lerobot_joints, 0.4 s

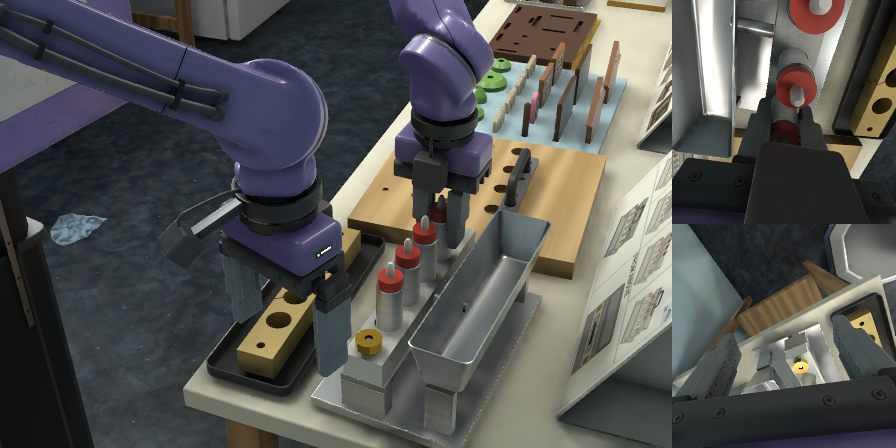R joints 132 11 40 92 119 69 128, 517 -75 195, 0 0 -100, -99 16 0, 94. L joints 135 16 16 102 131 49 112, 509 221 120, 0 0 -100, -99 -11 0, 27. Torso joints 817. Base. Camera 901 -550 724, -47 68 -57, 83 55 -3
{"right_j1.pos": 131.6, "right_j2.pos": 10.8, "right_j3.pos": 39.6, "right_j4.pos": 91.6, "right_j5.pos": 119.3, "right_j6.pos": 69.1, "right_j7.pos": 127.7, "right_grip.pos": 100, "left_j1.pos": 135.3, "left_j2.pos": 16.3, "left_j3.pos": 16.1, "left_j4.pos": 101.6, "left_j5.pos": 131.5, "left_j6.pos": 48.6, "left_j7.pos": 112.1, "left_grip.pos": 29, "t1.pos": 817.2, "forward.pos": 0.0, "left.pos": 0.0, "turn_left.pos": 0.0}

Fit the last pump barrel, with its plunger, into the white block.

{"right_j1.pos": 131.6, "right_j2.pos": 10.8, "right_j3.pos": 39.6, "right_j4.pos": 91.6, "right_j5.pos": 119.3, "right_j6.pos": 69.1, "right_j7.pos": 127.7, "right_grip.pos": 100, "left_j1.pos": 135.4, "left_j2.pos": 16.2, "left_j3.pos": 16.1, "left_j4.pos": 101.7, "left_j5.pos": 131.5, "left_j6.pos": 48.4, "left_j7.pos": 112.2, "left_grip.pos": 47, "t1.pos": 817.2, "forward.pos": 0.0, "left.pos": 0.0, "turn_left.pos": 0.0}
